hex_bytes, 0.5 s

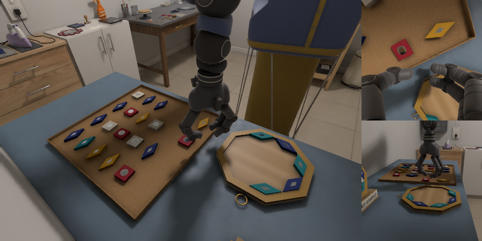R 58 410 420, 0 100 0, 93 0 37, 32, tips 0 -28 159, 15 26 160, -15 27 160. Camera 461, -3 64 77, 100 5 0

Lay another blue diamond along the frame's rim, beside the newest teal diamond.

8C44F983A80180BC5EC9E800800800800800800800800800
